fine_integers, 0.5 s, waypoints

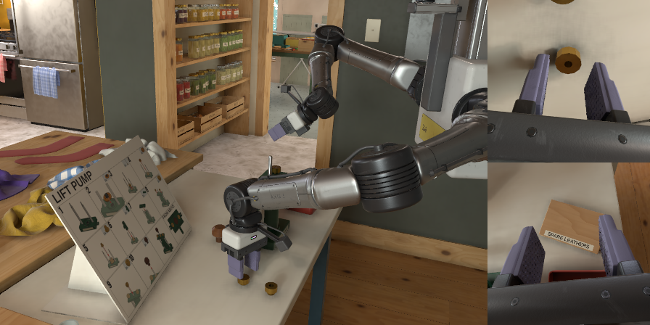R 494 -213 213, 75 -26 -62, -32 -95 0, 57. L 568 297 34, 0 0 -100, 67 74 0, 39. Base. Camera 534 1226 617, 4 -94 -33, -100 -5 3
49363,-21303,21289,26648,-4414,12987,5746,56779,29652,3386,11223,29337,39,3906,0,0,0

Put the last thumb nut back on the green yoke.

49359,-21296,21281,26650,-4411,12988,5746,56719,29636,808,11297,29277,87,3906,-10,4,2
